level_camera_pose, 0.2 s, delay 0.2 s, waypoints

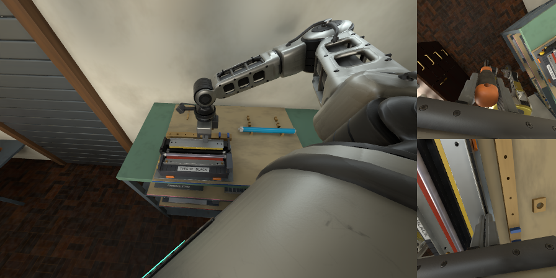R -12 431 348, 0 100 0, 5 0 100, 1. L -379 132 7, 0 100 0, 79 0 61, 33. Base. Head -38 51. Camera 502, 0 78 63, 100 0 0
R497608337500600500505500600001 L405533252500600500579500561033 B500500500 E500500

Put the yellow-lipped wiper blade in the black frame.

R497608337500600500505500600012 L405533252500600500580500560000 E503499
